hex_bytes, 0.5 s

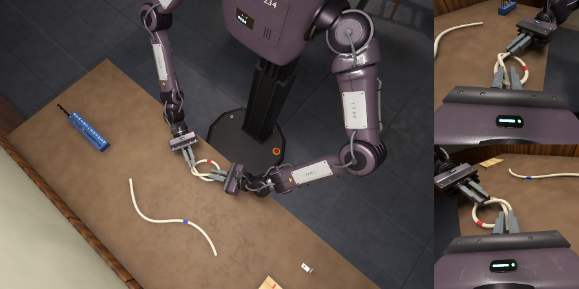R -92 1069 346, 36 33 -87, -93 13 -33, 8. L -9 1057 300, -85 42 32, 35 0 94, 13. Base. Camera 1943, 1 93 37, 100 -1 0

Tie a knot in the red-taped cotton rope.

800800800800800800FF18407FA7957F3793810D39800800800
